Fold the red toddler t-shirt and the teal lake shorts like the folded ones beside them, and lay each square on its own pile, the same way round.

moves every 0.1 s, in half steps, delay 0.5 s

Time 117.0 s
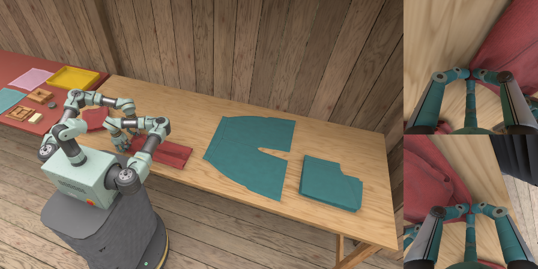C547 R373806500502600507401504484002t500489644i507504642m493503642e441747488 L386807533499600498563499422007t500513644i510494643m491495643e319730530

Li491505496
Lt500491495i487507492m513508492
L498504500t500489494i486508491m515508490
Lt500482490i478512484m523513483
L498502500t500479487i475514479m526514478
hold
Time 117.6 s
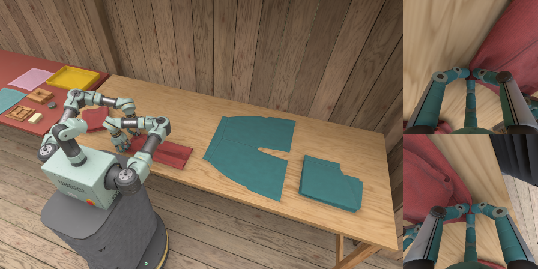C547 R373806500502600507401504484002t500489644i507504642m493503642e441747488 L386806533500600498563499422005t500512644i509495643m492495644e319729530

Li474514478m527515477
Lt500479487
hold
L498504498
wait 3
R502492498 L500496498
R503486496500500502500 L502488498500500502500
R507476497502500502500 L507478497497500504500
R509470495 L509468495497500506500
R513464492504500503500 L513462494497500506500
R516464490 L515462492497500506500
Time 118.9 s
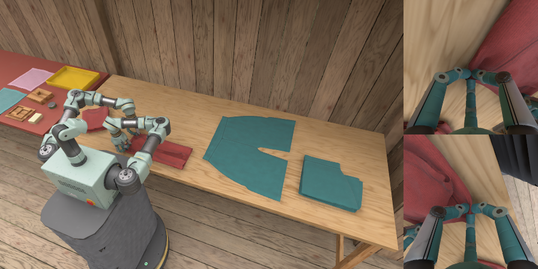C547 R373806500502600507401504484002t500489644i507504642m493503642e441747488 L386807533500600498563499422002t500510643i508496643m492496643e319730530

R518464490503500505500 L517462492497500506500
R520464491 L520462491497500508500
R524464487501498504500 L523460491499500506500
R526462488501498504500 L528460488501500506500
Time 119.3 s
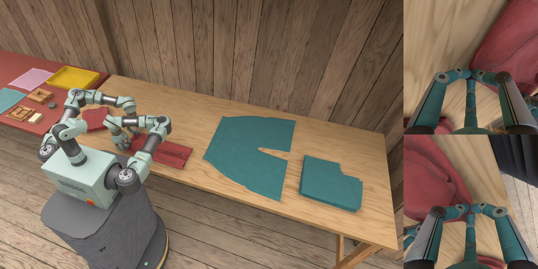C547 R374802500501600508401503484002t500489644i507504642m493503642e442745488 L387803533497600497563499422002t500510643i508496643m493496643e320728529

R531462484501500504500 L530462486501500506500
R533464484501500504500 L532464486
R535470483501500504500 L535470485499500504500
R537474483501500504500 L537474485501500504500
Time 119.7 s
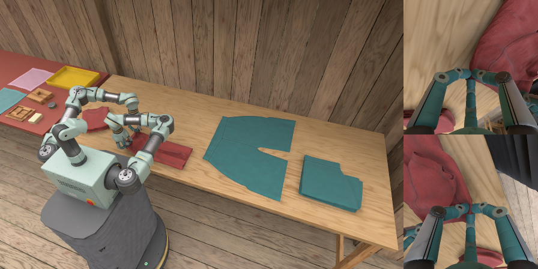C547 R377795498499600509401501484002t500489644i507504642m493503642e447741486 L390796532493600495563500422002t500510644i508496643m493496643e325723528

R539476483501500504500 L537476483501500506500
R539478483501500504500 L537478483
R539480481501500504500 L539480481501500504500
R541484482501500504500 L541482482
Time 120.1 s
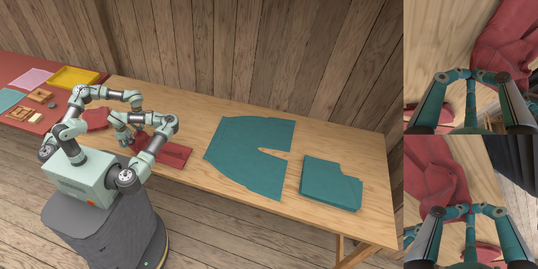C547 R383789496496599510401498484002t500489644i507504642m493503642e453738483 L396790530490599495563502422002t500510644i508496643m493496643e332718525

R541486482 L541484482503500505500
R541488482501500504500 L541488484
R535490483 L535492485
R526494488 L526494488502500502500
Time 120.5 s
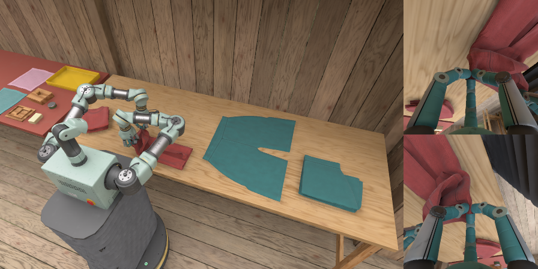C547 R390785493493599511401495484001t500489644i507504642m493503642e462737479 L403786527487599495563505422002t500510644i508496643m493496643e341716522

R513496492 L513496492
hold
R498496498500500500500
hold
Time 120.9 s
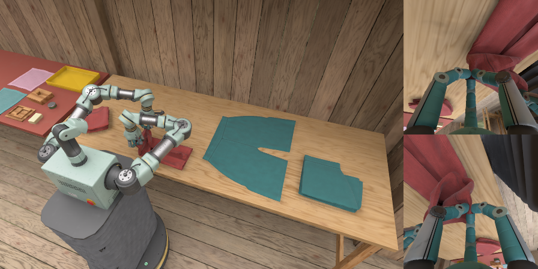C547 R398783490490599512402492484001t500489644i507504642m493503642e470737473 L411783524484599497563507422002t500510644i508496643m493496643e350714518

hold
hold
hold
L496498497
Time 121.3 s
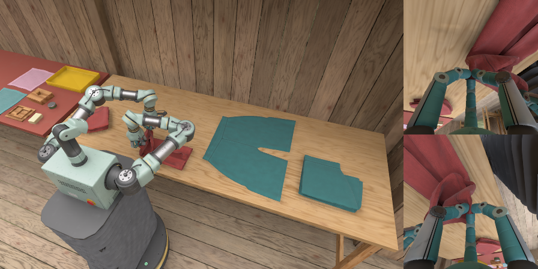C547 R401782489490599512402492484001t500489644i507504642m493503642e474737470 L414783523483599497563508422002t500510644i508496643m493496643e354714516

R496498499
hold
L496498499
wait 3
R501504496502500502500 L501502496500500502500
R503512494 L505508495
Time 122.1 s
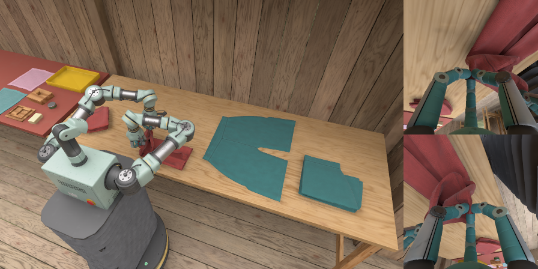C547 R401782489490599513402492484001t500489644i507504642m493503642e474737470 L414783523484599497563508422002t500510643i508496643m493496643e354714516

R507516493503500505500 L509512495501500504500
R507516495503498505500 L508512497
R503510496 L505508497
R501504496
R496500497
hold
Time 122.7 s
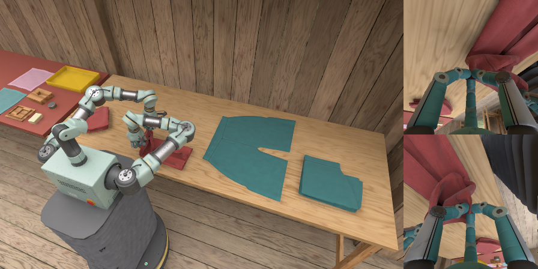C547 R401783489489599513402491484001t500489644i507504642m493503642e475738469 L414784523483598497563509422002t500510643i508496643m493496643e355715516

hold
hold
hold
B500493500
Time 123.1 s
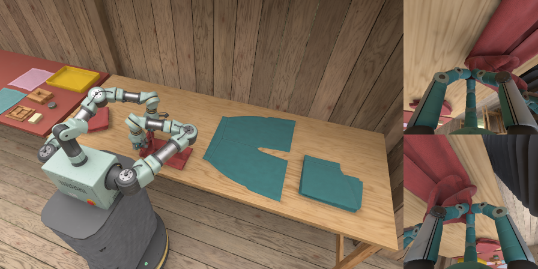C547 R402786489487598514402489483001t500489644i507504642m493503642e477741467 L415786522481598498562510423002t500510644i508496643m493496643e357716515

B500480500
B500465500
B500454500
B501446500
B501443499
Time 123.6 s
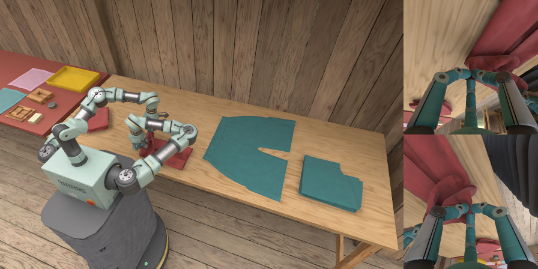C547 R402786489487598514402489483001t500489644i507504642m493503642e477741467 L415786523481598498562510423002t500510643i508496643m493496643e357716515

L496498501500500502500 B500444499
B500449500
L492496499 B500457500
L492496499 B500469500
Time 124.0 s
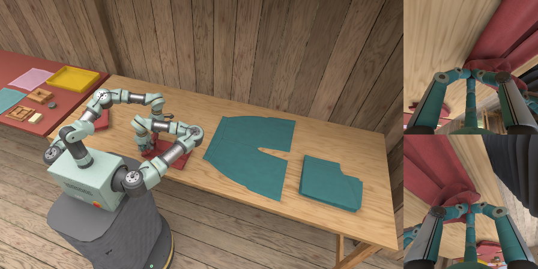C547 R414786484487598514402490483001t500489644i507504642m493503642e490741462 L427786518482598498563510423002t500510644i508496643m493496643e370716510

L492496501500500498500 B500482500
hold
hold
hold
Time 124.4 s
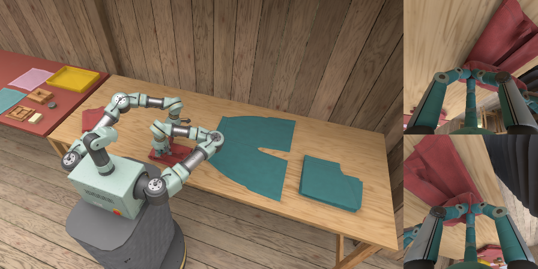C547 R438786475486598514402489483001t500489644i507504642m493503642e512741454 L451786509480598498562511422002t500510644i508496643m493496643e392716502

hold
hold
hold
L498498498
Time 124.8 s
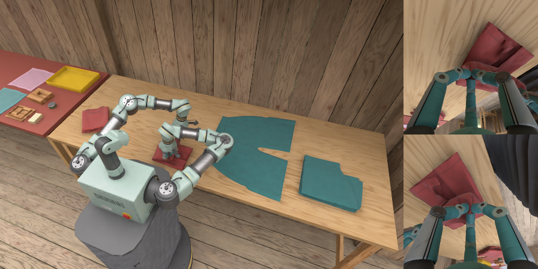C547 R446786472486598514402489483001t500489644i507504642m493503642e520741451 L459786506481598498562511422002t500510644i508496643m492496643e400716499

hold
hold
hold
hold
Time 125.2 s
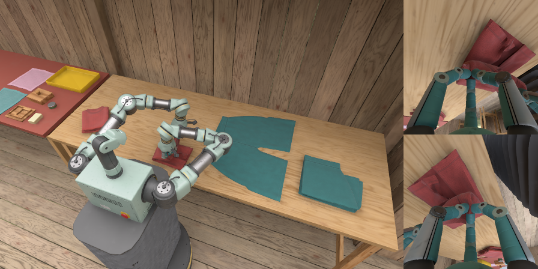C547 R445786472487598514402489483001t500489644i507504642m493503642e520741451 L458786506481598498562510422002t500510644i508496643m493496643e401716499

R505502497502500502500 L503502496
R509506493501500506500 L509506493502500500500
R518512488503500508500 L516512490504500501500
R524516487503500510500 L522516487
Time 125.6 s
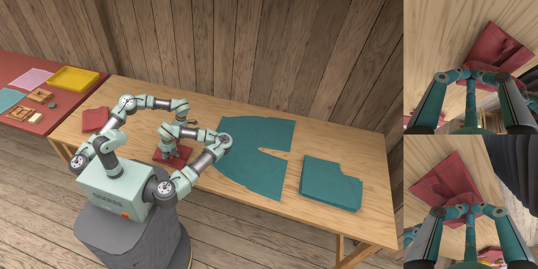C547 R445786472487598514402489483001t500489644i507504642m493503642e520741451 L458786506481598498562510422002t500510644i508496643m493496643e401716498

R526520486504500513500 L524520487504500503500
R524520485504500513500 L524520489504500503500
R524520487504500513500 L524520489506502501500
R524520487502498512500 L524520487506502501500
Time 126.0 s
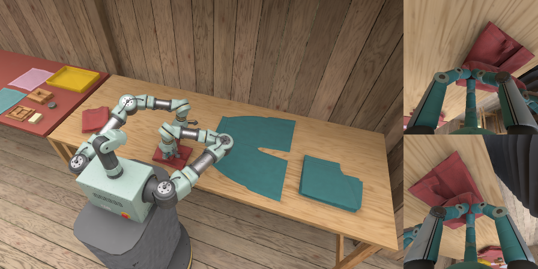C547 R446787472485598515402488483001t500489644i507504642m493503642e522742449 L459787506481598498562511422002t500510644i508496643m493496643e402716498

R524522487502498512500 L522522487506500501500
R524522487504500513500 L522522487506500503500
R522524487504500513500 L522522489506500503500
R522524487504500515500 L522522489506502501500
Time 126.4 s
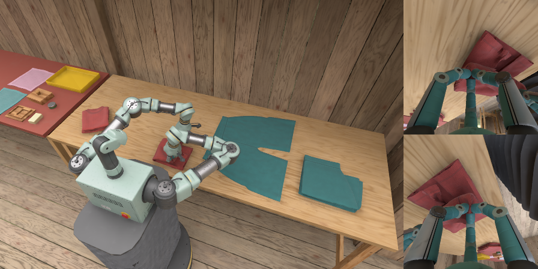C547 R451790470478596517403481482001t500489644i507504642m493503642e529749441 L464790504479598500562513423002t500510644i508496643m492496643e407719495

R522524485502498514500 L522522489506502501500
R522524487502500512500 L520522489506500501500
R518520488503500510500 L518520490506500503500
R513516492503500508500 L513516492
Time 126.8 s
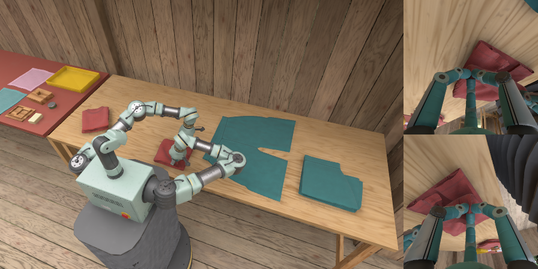C547 R456795468470593519405473481001t500489644i507504642m493503642e536755430 L469795502478598504562517423002t500510644i508496643m492496643e413722492

R507508493 L507508495
hold
hold
hold
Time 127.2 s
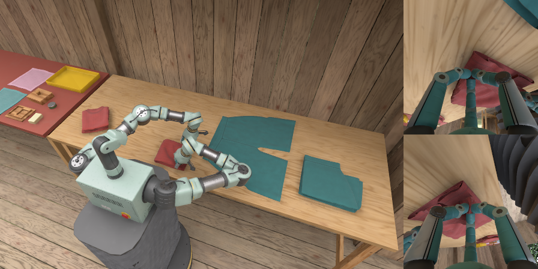C547 R460799466461590520408465480001t500489644i507504642m493503642e541761418 L473799500477597507561520423002t500510644i507496643m492496643e418726488

R498498500
R500500498 L500498498500500498500
R507502495498500498500 L506500499501500496500
R511502492499500496500 L510502499499500494500
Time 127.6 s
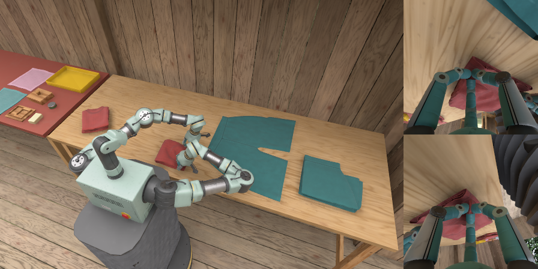C547 R462802465458588522410462480001t500489644i507504642m493503642e542763412 L475802499476597509560522424002t500510644i507496643m492496643e421728486

R513502492497498493500 L512504498499500492500
R509502491 L510502499499500492500
hold
L500498500
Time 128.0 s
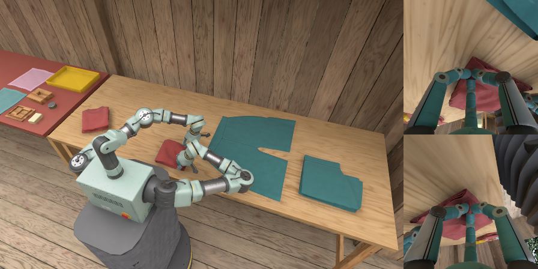C547 R462802465458588522410462480001t500489644i507504642m493503642e542763412 L476802500476597509561522423002t500510644i507496643m492496643e421728486

hold
R498498498
hold
R498498498500502498500t500516491i480489486m519489486 Lt500481488i477513481m525513480
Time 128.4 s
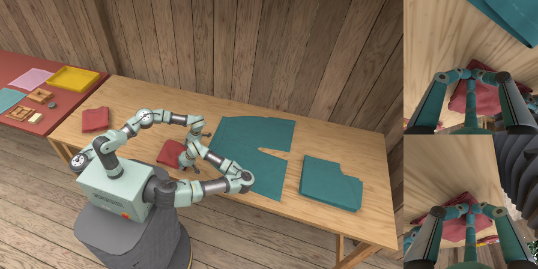C547 R465803464460590520409464480001t500489644i507504642m493503642e543762411 L478803499480598508562519423002t500510644i507497643m492496643e421729486

R499496496501502496500t500511495i486493492m513493492 L498494498498502500500t500490495i487506492m514507491
R499494494499502496500t500509495i488494493m511494493 L500494498496502497500t500503501i503498501m498498501
R499492494499500496500t500503498i496498497m504499498 L500492500t500507503i508494504m492495503
R499492496499500496500t500494501i506504502m494504502 L500492500499500496500t500511503i511492504m489493504
R501492496499500496500t500492502i509506503m490506504 L500492500499500496500m490492503
R501492496499500496500t500489502i512508503m487508504 L500492498499500496500i506496501m491493502
R501492496499500496500t500493502m489507503 L500492498499500496500t500502500i503499500
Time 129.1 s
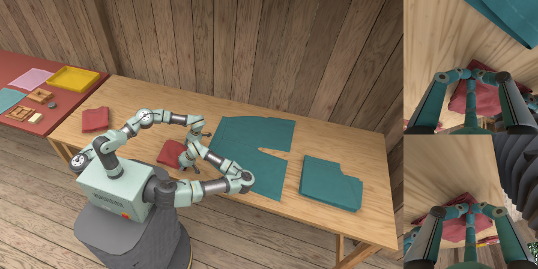C547 R465803464461590520408465480002t500489644i507503643m493503642e543762411 L479803499481598508561518423002t500511644i507497643m492496643e421730486

R499490496499500496500t500497501i504503501m495503501 L498490500499500496500m499499500
R500486498497502493500m500501500 L498486502499498494500m502502499
R500478498495502491500m501500500 L497480504497498493500m503502499
R500472498494502489500 L497472504497496492500
